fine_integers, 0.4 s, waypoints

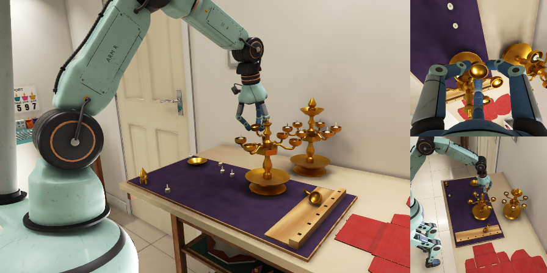R 534 -141 207, 19 0 -98, 63 -77 12, 32, tips 0 -24 146, 20 12 146, -21 11 146. Base. Camera -299 -571 418, 76 60 -25, 60 -79 -6
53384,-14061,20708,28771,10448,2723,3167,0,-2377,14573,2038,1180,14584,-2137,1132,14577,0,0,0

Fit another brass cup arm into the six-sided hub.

53083,-13785,20123,28812,10382,2717,1761,0,-1357,14155,706,369,13927,-653,318,13879,-57,-26,0
